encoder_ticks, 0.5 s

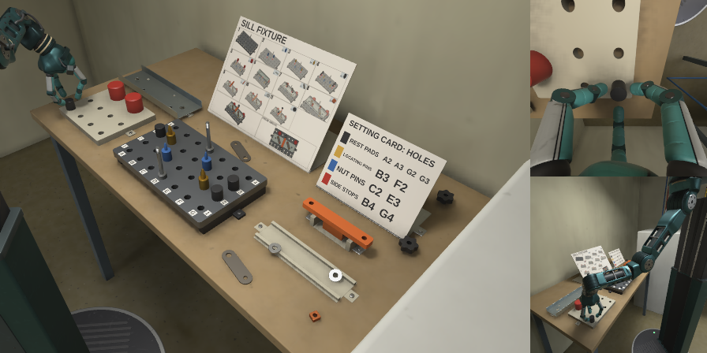R joints -7 33 54 -41 -87 -90, 561 -13 62, -1 -1 -100, -16 99 -1, 40, tips 0 -28 152, 24 14 152, -24 14 152. Torso joints 824. Base. Camera -673 -492 776, 75 -8 -66, -9 -100 1
1968,2420,2668,1587,1064,1021,40,0,-28,152,24,14,152,-24,14,152,824,0,0,2048

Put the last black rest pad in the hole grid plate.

1969,2431,2607,1586,1105,1056,38,0,-26,152,22,13,152,-23,13,152,824,0,0,2048
